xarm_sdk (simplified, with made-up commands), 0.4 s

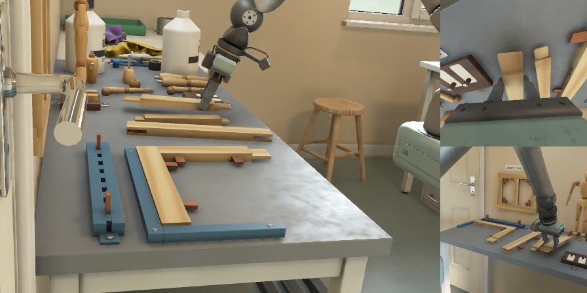R 493 -331 816, 35 -8 -93, 24 97 0, 40. Camera 799 856 1121, -27 -91 -32, -96 26 9
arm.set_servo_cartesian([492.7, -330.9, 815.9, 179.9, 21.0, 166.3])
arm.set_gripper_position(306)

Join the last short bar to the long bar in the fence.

arm.set_servo_cartesian([487.2, -268.6, 846.9, 180.0, 21.3, 167.6])
arm.set_gripper_position(228)
